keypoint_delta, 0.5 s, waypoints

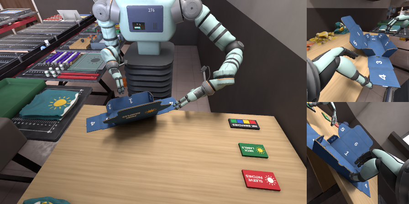R -173 474 653, 12 92 -37, 30 -39 -87, 29, tips 13 18 104, 18 61 105, 3 60 105. L 118 485 578, -48 77 43, 67 1 74, 81, tips 13 10 103, 18 -87 105, 3 -90 105. Base. Camera 562, -2 64 76, 100 3 0

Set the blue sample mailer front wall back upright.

R501530489504496491498503509t500504500i500494500m500494500 L500500500t500501500i500498499m500500500 B500500500
